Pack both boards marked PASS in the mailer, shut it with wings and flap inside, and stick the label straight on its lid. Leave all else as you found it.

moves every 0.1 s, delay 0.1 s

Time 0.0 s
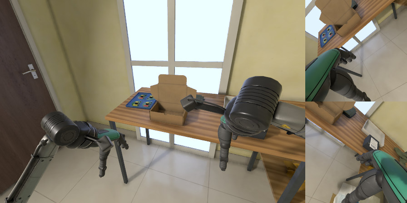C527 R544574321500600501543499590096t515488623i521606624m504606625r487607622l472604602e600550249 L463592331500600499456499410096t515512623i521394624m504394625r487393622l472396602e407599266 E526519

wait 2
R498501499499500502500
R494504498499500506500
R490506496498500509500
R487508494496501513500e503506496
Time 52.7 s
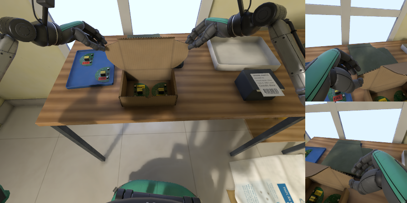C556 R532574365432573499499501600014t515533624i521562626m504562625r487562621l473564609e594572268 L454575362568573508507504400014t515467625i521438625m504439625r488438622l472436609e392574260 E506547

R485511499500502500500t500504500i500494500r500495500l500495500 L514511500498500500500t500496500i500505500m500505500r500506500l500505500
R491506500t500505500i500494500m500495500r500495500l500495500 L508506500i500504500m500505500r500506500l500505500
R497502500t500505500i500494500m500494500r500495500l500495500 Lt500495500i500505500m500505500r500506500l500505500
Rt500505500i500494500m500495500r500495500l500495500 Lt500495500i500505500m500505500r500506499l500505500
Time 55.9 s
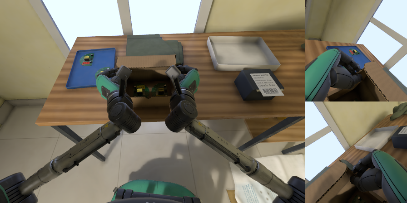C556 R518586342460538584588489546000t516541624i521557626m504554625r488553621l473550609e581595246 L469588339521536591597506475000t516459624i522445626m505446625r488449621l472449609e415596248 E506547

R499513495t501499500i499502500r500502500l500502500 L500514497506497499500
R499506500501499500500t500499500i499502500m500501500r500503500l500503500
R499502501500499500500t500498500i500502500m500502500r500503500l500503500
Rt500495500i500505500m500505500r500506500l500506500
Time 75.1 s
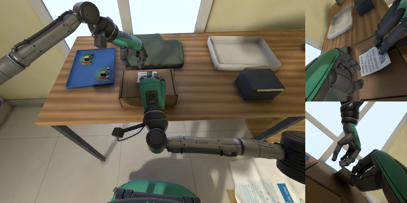C556 R494592334497553585492415553000t516542623i522553625m504552625r488547621l473550609e582581268 L484592354500600499405499469022t515472624i521435625m504435625r487434622l472432609e405556289 E506547

Rt500508497i499493497m500496498 L510520500
R499499500t500503499i500498499m500499499 L500519499
Rt500499500i500501500m500501500l500501500 L499515500
R500498500t500499500i500502500m500502500r500501500l500502500 L500508500
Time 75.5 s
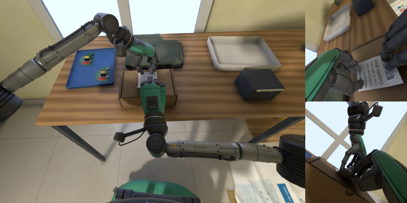C556 R494595333497553585492416553000t516541623i522553625m504553625r488547621l473550609e582582267 L492600354500600500405500469022t515472624i521435625m504435625r487434622l472432609e410560290 E506547

Rt500498500i500502500m500502500r500502500l500503500
Rt500497500i500502500m500503500r500504500l500503500
Rt500493500i500506500m500507500r500507500l500506500
Rt500490500i500507500m500507500r500508500l500510500 Li500499500
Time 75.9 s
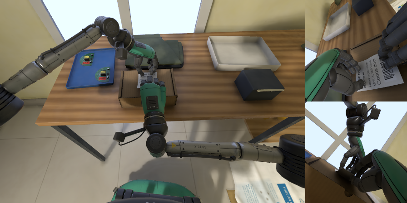C556 R494595333497553585492416553001t516539624i522555625m504555625r488549621l473553609e582582267 L492601354500600500405500469022t515472624i521435625m504435625r487434622l472432609e410560290 E506547

Rt499490500r500508500l500507500
Rt499492500i499503500m500503500r499509501l500507500
R501499500 Lt500499500
R501499500t498497501 Li500499501
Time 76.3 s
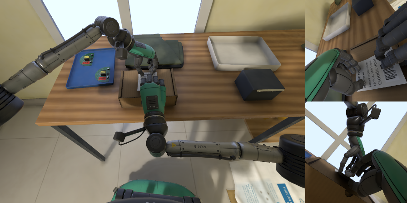C556 R494595333497553585492416553018t516529624i522562625m504562625r488559621l473562609e582582267 L492601354500600500405500469022t515472624i521435625m504435625r487434622l472432609e410560290 E506547

hold
Rt498500501 Li500498501
Rt498501500
Rt498502500
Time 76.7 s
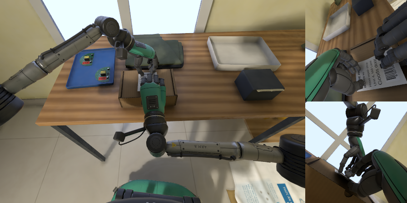C556 R494595333497553585492415553021t516526625i521562625m504563625r487562622l473564609e582582267 L492601354500600500405500469022t515472624i521436625m504435625r487434622l472432609e410560290 E506547

Rt498502500 Lt499498500
Rt498503500
R501500499
R501500497 Li500497500
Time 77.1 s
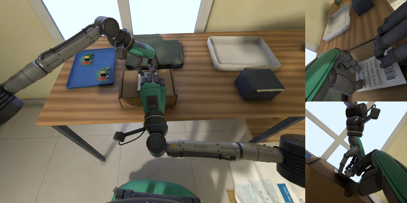C556 R494595333497553585492416553018t515529625i521562625m504563625r487562622l473564609e582582267 L492601354500600500405500469022t515472625i521435626m504435625r487434622l472432609e410560290 E506547

R500500496t501502499
R500500495
R500500493t501501500
R500500491
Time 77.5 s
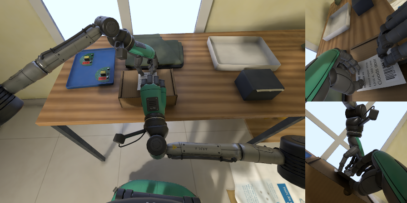C556 R494595331497553585492415553016t515531624i521562625m504563625r487562622l473564609e583582266 L492601354500600500405500469023t515472625i521434625m504435625r487434622l472432609e410560290 E506547

R500500488
R502499484t500495500i500505500m500505500r500505500l499505500 L500503500
R508494477t500490500i500510500m500510500r500510500l500510500e509499494 L500497499
R515490475t500485500i500515500m500514500r500515500l500515500e516496493 L500493494i500499501
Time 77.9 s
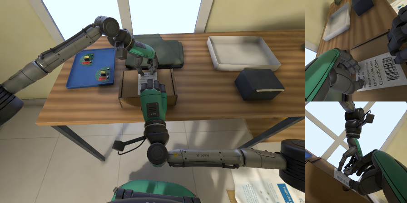C556 R495595326497553585492415553018t515531625i521563625m504563625r487563622l473565609e584583264 L492601354500600500405500469023t515472625i521434625m504435625r487434622l472432609e410560290 E506547

R526487484t500487500i500513500m500512500r500513500l500513500e525490491 L501493479t501500500i500501500e486496493
R534486494e533485490 L501499469t501501500i500502500
R537485499i500503500e535480488 L501507479
R537485501e535478486 L500513492t500501500
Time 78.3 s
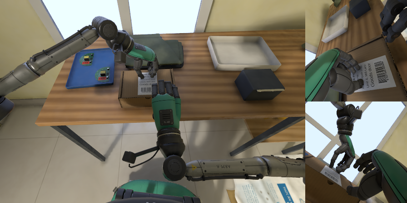C556 R507589318497553585492416553049t515515624i521579625m504579625r487579622l473582609e598577259 L493599345500600500405500469022t515471624i521434626m504435625r487434622l472432609e405560287 E506547

R537485501e534475483 L500508499
R537486501e533474480 L500502499
R537486501e531472478 L500496499
R532488500e526474479 L500492493
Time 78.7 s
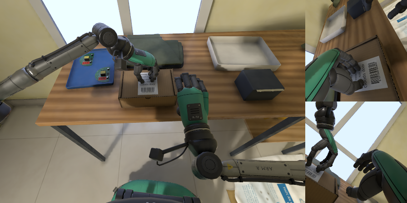C556 R523582318497553584492416553050t515514624i521579625m504579625r487580622l473582609e613565250 L493601344500600500405500469022t515472624i521435626m504435625r487434622l472432609e405560287 E506547

R518492500 L501492479
L501499470
R500500499 L500509479
L500513493
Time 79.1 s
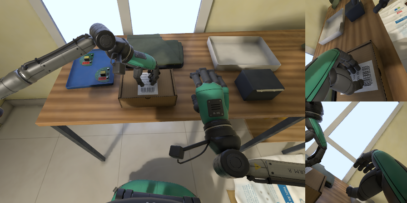C556 R530580318497553585492416553050t515514624i521579625m504579625r487580622l473582609e616561247 L493599337500600500405500469022t515472624i521435626m504435625r487434622l472432609e401560284 E506547

L500509499
hold
hold
R500500501 L497485500
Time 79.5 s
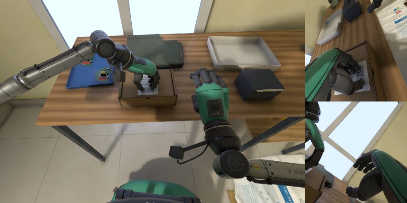C556 R530580318497553585492415553050t515514624i521579625m504579625r487580622l473582609e616562247 L493601335500600500405500469022t515472624i521435625m504435625r487434622l472432609e400561283 E506547

L493467500t500502500i500496500m499496500r500498500l500498500
L479464501t500508500i500491500m500491500r500492500l500492500
L463475500t500513500i500487500m500487500r500490500l500487500
L454482499500501500500t500512500m500489500r500489500l500489500
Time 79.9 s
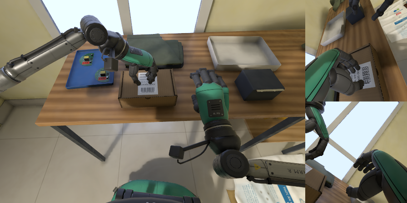C556 R530580318497553585492416553050t515514624i521579625m504579625r487580622l473582609e616561247 L489591335500600500405500469028t515474624i521431626m504431625r487431622l472429609e397557282 E506547

L451485499t500507500m500494500
L450486500
L454487500
L472491500
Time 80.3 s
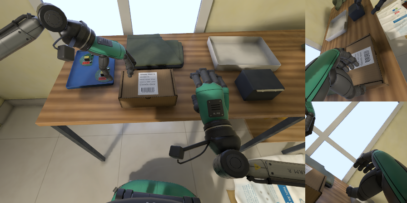C556 R530580318497553585492416553050t515514624i521579625m504579625r487580622l473582609e616561247 L466583334500600500405500469050t515486624i521421626m504421625r487421622l473419609e384548269 E506547

L490497500
hold
hold
hold
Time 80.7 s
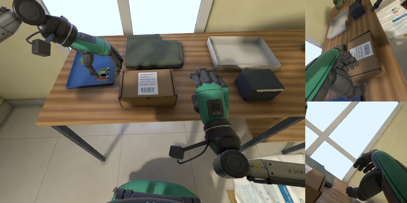C556 R530580318497553585492416553050t515514624i521579625m504579625r487580622l473582609e616561247 L461582334500600500405500470050t515486624i521421626m504421625r487421622l473419609e383547268 E506547

hold
hold
hold
hold
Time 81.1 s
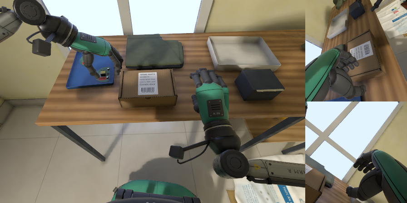C556 R530580318497553585492416553050t515514624i521579625m504579625r487580622l473582609e616561247 L461582335500600500405500469050t515486624i521421626m504421625r487421622l473418609e383547268 E506547

hold
hold
hold
hold
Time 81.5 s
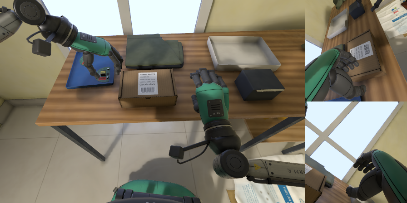C556 R530580318497553585492416553050t515514624i521579625m504579625r487580622l473582609e616561247 L461582335500600500405500469050t515486624i521421626m504421625r487421622l473418609e383547268 E506547

done
